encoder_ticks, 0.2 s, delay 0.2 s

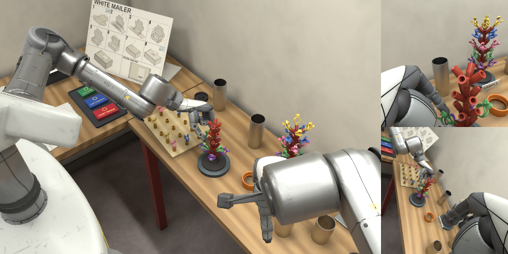R joints 81 96 -49 133 -71 64 -161, 388 -196 389, 0 0 -100, 71 70 0, 104, tips 9 -10 133, 25 112 135, 7 113 135, -11 113 131. L joints 60 75 -88 120 27 -22 99, 604 194 119, -3 -50 -87, -99 15 -5, 8, tips 16 -33 134, 17 -66 136, 7 -48 70, -11 -46 62. Torso joints 720. Base. Camera 69 -405 960, 43 56 -71, 77 -64 -3
2964,3136,1492,3564,1241,2774,213,104,9,-10,133,25,112,135,7,113,135,-11,113,131,2736,2903,1044,3414,2358,1793,3176,8,16,-33,134,17,-66,136,7,-48,70,-11,-46,62,720,0,0,2048

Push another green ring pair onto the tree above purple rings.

2964,3136,1492,3564,1241,2774,213,104,9,-10,133,25,112,135,7,113,135,-11,113,131,2723,2899,1052,3406,2356,1808,3181,0,14,-41,132,18,-58,134,7,-48,70,-11,-45,62,720,0,0,2048
